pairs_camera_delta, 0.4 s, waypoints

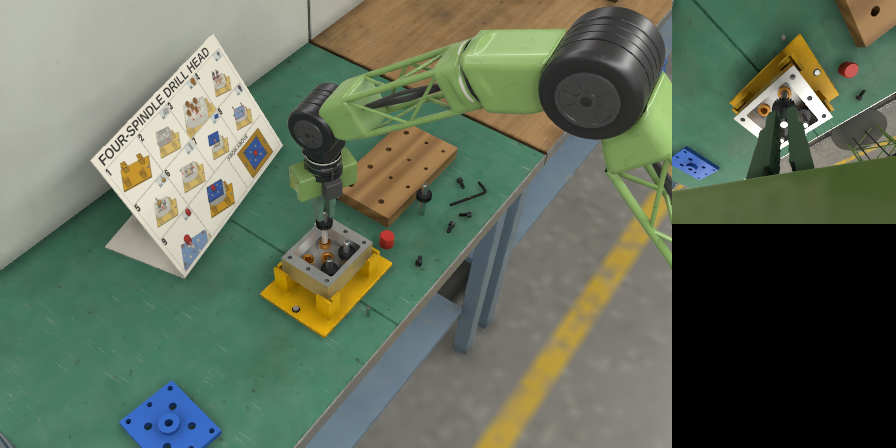R -22 -12 1410, 0 66 75, 90 -33 29, 11. Base. Camera 1202, 0 -66 -75

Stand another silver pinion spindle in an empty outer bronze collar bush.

position x=+0 y=+7 z=+7 grip=-11 | base forward=+0 left=+0 turn_left=+0.0
